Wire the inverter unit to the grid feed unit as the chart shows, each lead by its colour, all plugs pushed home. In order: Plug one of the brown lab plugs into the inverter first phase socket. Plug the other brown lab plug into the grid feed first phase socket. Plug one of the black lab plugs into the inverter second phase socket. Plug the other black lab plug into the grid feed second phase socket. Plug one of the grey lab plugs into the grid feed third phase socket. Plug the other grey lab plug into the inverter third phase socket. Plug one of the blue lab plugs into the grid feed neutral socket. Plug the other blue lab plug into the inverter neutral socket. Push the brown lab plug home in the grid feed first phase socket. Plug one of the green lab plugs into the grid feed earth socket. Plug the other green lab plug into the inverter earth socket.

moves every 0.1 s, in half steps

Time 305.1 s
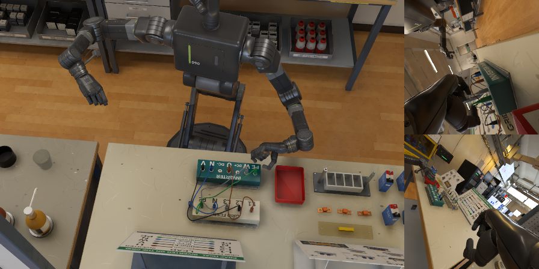C558 R403865516526591467557458429010t518529607i517565608m506543574r490540566l479539560e384860617 L561901466444529423583512445015t517474606i517433608m507457574r490460566l478460559e606906561

L512420508518494501500
L508434500529490503500
L508444499533488504500
L507452495537486503500
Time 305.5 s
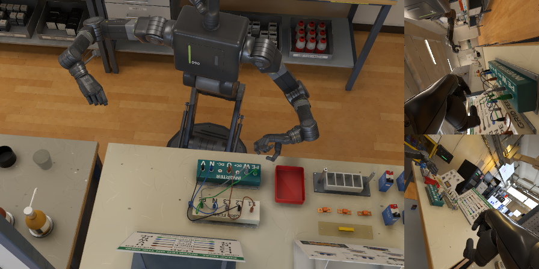C558 R403865516526591467557458429010t518529607i517565608m506543574r490540566l479539560e384860617 L563888467448541426585522452015t517474606i517433608m507457574r490460566l479461560e613901558

L507456495537486503500
L507458495539486503500
L507460495537486503500
L507462495537486503500
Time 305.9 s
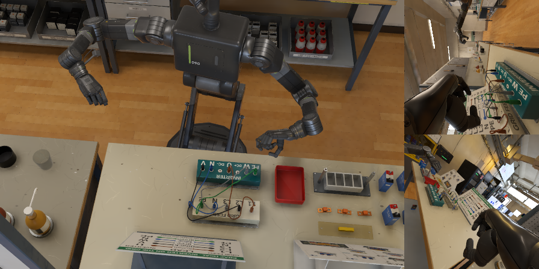C558 R403865516526591467557458429010t518529607i517565608m506543574r490540566l479539560e384860617 L565880467453558433588534467015t517474606i517433608m507457574r490460566l479461560e620895554

L507464495537488503500
L509466492537488503500
L509466492537486503500
L509470492537486503500
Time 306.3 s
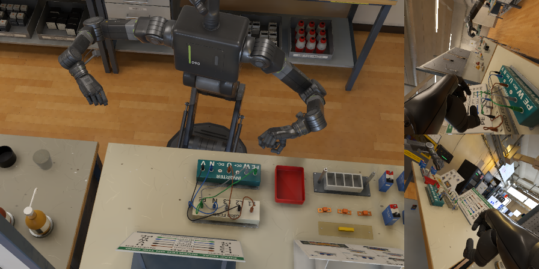C558 R403865516526591467557458429010t518529607i517565608m506543574r490540566l479539560e384860617 L567874467457572446589542484015t517474606i517433608m507457574r490460566l479461560e626888549

L507470495537486503500
L507474493537488503500
L507474493537488501500
L509476492539486501500e529446480
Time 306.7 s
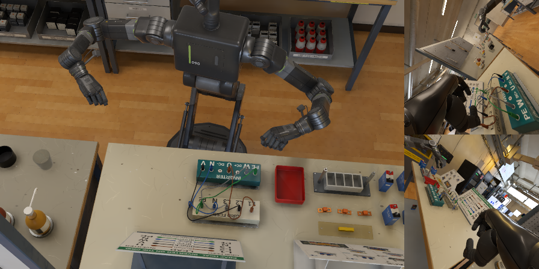C558 R403865516526591467557458429010t518529607i517565608m506543574r490540566l479539560e384860617 L568870467459583461589545503015t517474606i517433608m507457574r490460566l479461560e632879544

L507478495537486501500e527446483
L507480495537486503500
L507482493535488503500
L507484493529490503500
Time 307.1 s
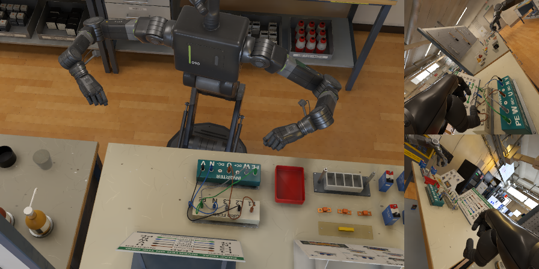C558 R403865516526591467557458429010t518529607i517565608m506543574r490540566l479539560e384860617 L570866467460589479587544522015t517474606i517433608m507457574r490460566l479461560e636870541

L505490495520494500500
L502494498510496500500
hold
hold
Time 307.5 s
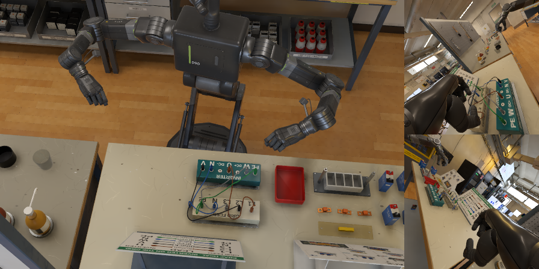C558 R403865516526591467557458429010t518529607i517565608m506543574r490540566l479539560e384860617 L570864466460591486586542529015t517474606i517433608m507457574r490460566l479461560e637866539

hold
hold
hold
hold
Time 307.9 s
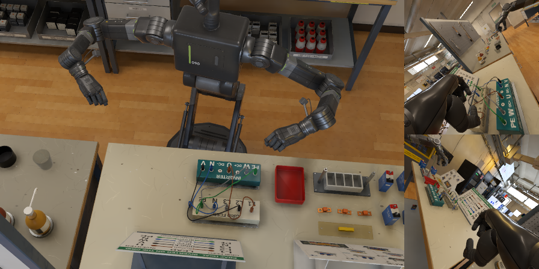C558 R403865516526591467557458429010t518529607i517565608m506543574r490540566l479539560e384860617 L570864466460591486586542529015t517474606i517433608m507457574r490460566l479461560e637867540

hold
hold
